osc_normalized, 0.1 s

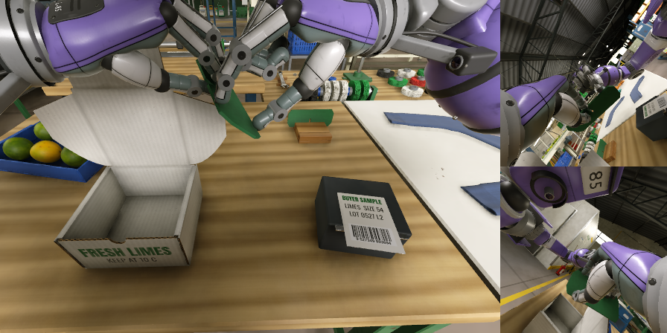R 407 -53 264, -2 69 -73, -20 71 68, 26, tips 16 17 125, 15 70 125, 6 45 65, -10 43 57. L 462 -28 269, 33 -70 -64, 11 70 -71, 0, tips 15 -38 125, 21 -52 126, 4 -51 126, -13 -49 122. Base. Head -12 41. Camera 209 -17 357, 74 -16 -66, -21 -98 0

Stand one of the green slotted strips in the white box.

[0.000, 0.000, 0.000, 0.000, 0.000, 0.000, 0.52, 0.000, -0.019, 0.006, 0.000, 0.037, 0.006, 0.000, -0.007, 0.025, 0.000, -0.006, 0.019, 0.000, 0.000, 0.000, 0.000, 0.000, 0.000, 1.00, 0.000, 0.000, 0.000, 0.000, 0.000, 0.000, 0.000, 0.000, 0.000, 0.000, 0.000, 0.000, 0.000, 0.000, 0.000, 0.000, 0.000]
